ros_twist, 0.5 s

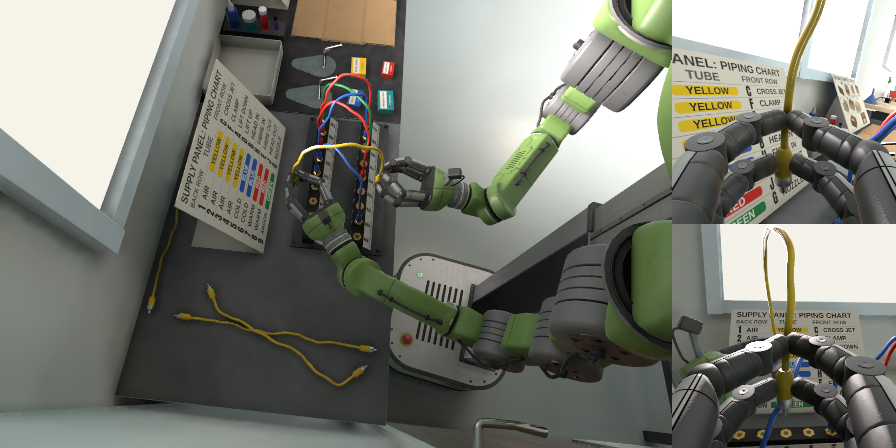R 381 -51 1029, 98 11 15, 11 -99 4, 0, tips 18 -3 146, 18 8 148, -18 11 145, -18 -11 145. L 565 -14 986, 76 -64 14, -65 -75 13, 0, tips 18 8 147, 18 -6 147, -18 -11 145, -18 11 145. Base. Camera 383 388 1776, 8 -38 -92, -96 -28 3

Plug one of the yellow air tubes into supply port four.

right_twist: {linear: {x: 0.021, y: -0.069, z: -0.091}, angular: {x: 0.04, y: 0.04, z: 0.05}}
right_gripper: {position: 0.000}
right_thumb: {thumb_x: 0.000, thumb_y: 0.000, thumb_z: 0.000}
right_index: {index_x: 0.000, index_y: 0.000, index_z: 0.000}
right_middle: {middle_x: 0.000, middle_y: 0.000, middle_z: 0.000}
right_ring: {ring_x: 0.000, ring_y: 0.000, ring_z: 0.000}
left_twist: {linear: {x: -0.019, y: -0.059, z: -0.048}, angular: {x: 0.14, y: -0.07, z: -0.60}}
left_gripper: {position: 0.000}
left_thumb: {thumb_x: 0.000, thumb_y: 0.000, thumb_z: 0.000}
left_index: {index_x: 0.000, index_y: 0.000, index_z: 0.000}
left_middle: {middle_x: 0.000, middle_y: 0.000, middle_z: 0.000}
left_ring: {ring_x: 0.000, ring_y: 0.000, ring_z: 0.000}
cmd_vel: {linear: {x: 0.000, y: 0.000}, angular: {z: 0.000}}
